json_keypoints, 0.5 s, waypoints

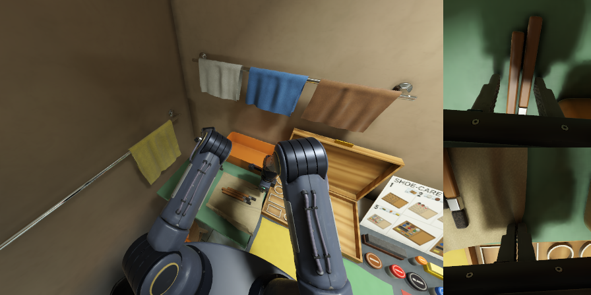R 494 -87 13, 0 1 -100, 98 -21 0, 2. L 607 239 18, 0 0 -100, 94 -33 0, 45. Base. Head 15 45. Camera 52 22 737, 68 18 -71, 26 -97 0
{"right": {"points": [493.4, -88.2, 133.2, 483.2, -84.9, 13.2, 504.7, -89.4, 13.2]}, "left": {"points": [607.8, 238.9, 138.1, 638.1, 228.3, 18.0, 576.7, 249.7, 18.3]}, "base": [0.0, 0.0, 0.000], "head": [0.260, 0.787]}

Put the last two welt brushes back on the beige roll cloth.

{"right": {"points": [492.7, -88.7, 129.6, 481.2, -85.0, 9.6, 504.6, -89.9, 9.6]}, "left": {"points": [606.3, 239.0, 134.8, 635.6, 228.6, 14.8, 577.0, 249.0, 14.7]}, "base": [-0.2, 0.0, 0.000], "head": [0.263, 0.786]}
